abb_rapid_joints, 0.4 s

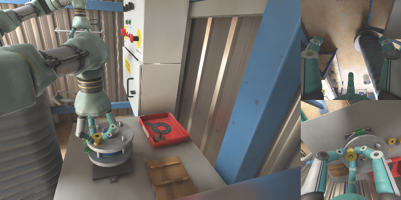R joints 75 84 -77 132 -127 109 165, 318 -390 156, 0 0 -100, 88 47 0, 26, tips 0 -21 146, 20 6 146, -16 15 146. L joints 116 46 -96 110 -108 118 -53, 438 220 329, 0 0 -100, 21 -98 0, 142, tips 0 82 147, 71 -41 147, -71 -41 147. Torso joints 383. Base. Camera 235 -782 462, 51 74 -43, 84 -54 5
T_ROB_R: MoveAbsJ [75.3,84.0,-77.1,132.3,-127.3,109.0,165.1], vmax, fine, tool0;
T_ROB_R: g_MoveTo 25.9;
T_ROB_R: Set_thumb [0.0,-20.7,145.7];
T_ROB_R: Set_index [19.8,5.7,145.6];
T_ROB_R: Set_middle [-15.7,14.7,146.2];
T_ROB_L: MoveAbsJ [116.2,45.7,-95.8,109.8,-108.4,118.2,-53.5], vmax, fine, tool0;
T_ROB_L: g_MoveTo 142.1;
T_ROB_L: Set_thumb [0.0,82.0,146.6];
T_ROB_L: Set_index [71.1,-41.0,146.5];
T_ROB_L: Set_middle [-71.1,-41.0,146.5];
Set_torso [382.9];
Set_base [0.0,0.0,0.0];

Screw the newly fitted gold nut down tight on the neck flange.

T_ROB_R: MoveAbsJ [75.5,84.0,-77.0,132.2,-127.2,109.2,165.5], vmax, fine, tool0;
T_ROB_R: g_MoveTo 29.3;
T_ROB_R: Set_thumb [0.0,-23.6,145.9];
T_ROB_R: Set_index [22.0,7.2,145.8];
T_ROB_R: Set_middle [-17.4,16.3,146.2];
Set_base [-0.1,0.0,0.0];
